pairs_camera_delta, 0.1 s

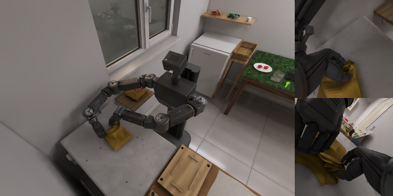R -325 271 1075, 19 79 58, 65 34 -68, 28, tips 12 19 104, 18 60 105, 3 59 105, -11 59 102, -23 62 92. L -244 205 1135, 16 72 68, 92 15 -37, 28, tips 13 -19 105, 18 -59 105, 3 -60 105, -11 -60 102, -23 -61 92. Base. Camera 1843, -3 -69 -72

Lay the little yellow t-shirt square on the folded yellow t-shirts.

R: position x=+0 y=-2 z=-2 rotation rx=+0.1 ry=-0.2 rz=+0.1 grip=+2 thumb thumb_x=+0 thumb_y=-2 thumb_z=+0 index index_x=+0 index_y=+2 index_z=+0 middle middle_x=+0 middle_y=+2 middle_z=+0 ring ring_x=+0 ring_y=+2 ring_z=+0 little little_x=+0 little_y=+2 little_z=+0 | L: position x=+0 y=-2 z=-2 rotation rx=+0.1 ry=-0.1 rz=+0.1 grip=+1 thumb thumb_x=+0 thumb_y=+1 thumb_z=+0 index index_x=+0 index_y=-1 index_z=+0 middle middle_x=+0 middle_y=-1 middle_z=+0 ring ring_x=+0 ring_y=-2 ring_z=+0 little little_x=+0 little_y=-2 little_z=+0 | base forward=+0 left=+0 turn_left=+0.0
